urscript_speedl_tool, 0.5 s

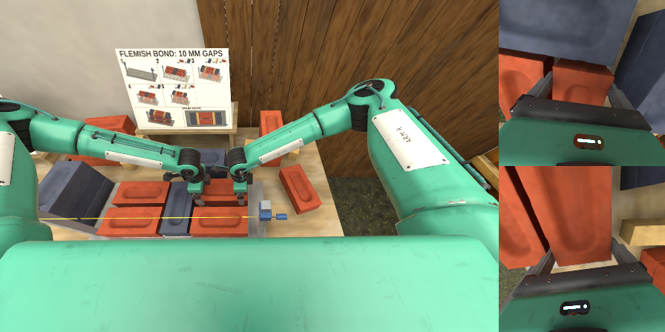R -31 638 304, 1 100 0, -1 0 100, 102. L -192 638 303, -1 100 0, -1 0 100, 102. Base. Head -1 56. Camera 737, 0 83 56, 100 0 0

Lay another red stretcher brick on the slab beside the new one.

speedl(in_tool([0.003, -0.006, 0.039, 0.01, 0.01, 0.01]), a=5) # right
rq_move(0) # right
speedl(in_tool([0.002, -0.007, 0.037, 0.00, -0.01, 0.00]), a=5) # left
rq_move(0) # left
set_base([0.000, 0.000, 0.000])
set_head([0.00, 0.00])
